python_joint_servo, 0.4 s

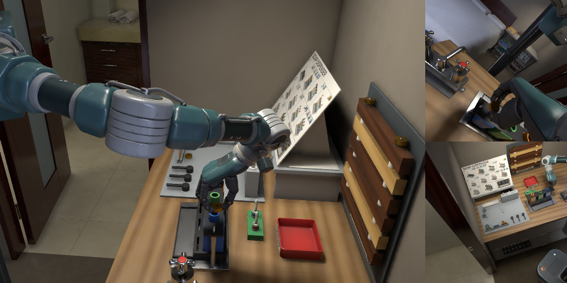R joints 85 56 -104 72 117 -100 -141, 465 -346 191, 0 1 -100, -90 43 0, 18, tips 13 30 124, 24 62 124, 5 64 126, -10 43 56, -22 42 51. Torso joints 859. Base. Camera 125 -987 750, 40 79 -47, 90 -44 2
arm.servo_j([1.486, 0.982, -1.821, 1.258, 2.040, -1.751, -2.460])
arm.gripper.move(0.018)
arm.move_thumb(0.013, 0.030, 0.124)
arm.move_index(0.024, 0.062, 0.124)
arm.move_middle(0.005, 0.064, 0.126)
arm.move_ring(-0.010, 0.043, 0.056)
arm.move_little(-0.022, 0.042, 0.051)
torso.move(0.859)
base.move(0.000, 0.000, 0.000)

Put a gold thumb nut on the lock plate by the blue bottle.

arm.servo_j([1.446, 0.944, -1.847, 1.314, 1.854, -1.783, -2.730])
arm.gripper.move(0.004)
arm.move_thumb(0.016, 0.048, 0.118)
arm.move_index(0.022, 0.053, 0.122)
arm.move_middle(0.006, 0.055, 0.122)
arm.move_ring(-0.011, 0.043, 0.056)
arm.move_little(-0.021, 0.041, 0.051)
